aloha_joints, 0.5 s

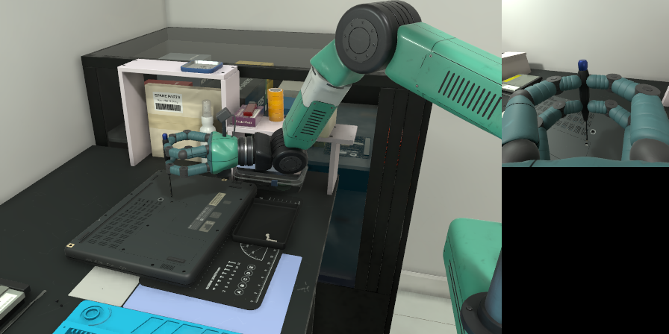R joints -57 67 85 -55 -72 113, 281 699 920, -31 95 0, 95 31 -1, 5, tips 18 -11 130, 18 9 130, -18 10 129, -18 -11 130. Torso joints 758. Camera -444 314 1280, 87 24 -44, 27 -96 0
[-0.994, 1.162, 1.481, -0.956, -1.264, 1.977, 0.04, 0.018, -0.011, 0.130, 0.018, 0.009, 0.130, -0.018, 0.010, 0.129, -0.018, -0.011, 0.130, 0.758]

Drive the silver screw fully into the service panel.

[-0.996, 1.186, 1.471, -0.949, -1.272, 1.963, 0.00, 0.018, 0.000, 0.122, 0.018, -0.009, 0.118, -0.018, -0.009, 0.116, -0.018, 0.010, 0.114, 0.758]
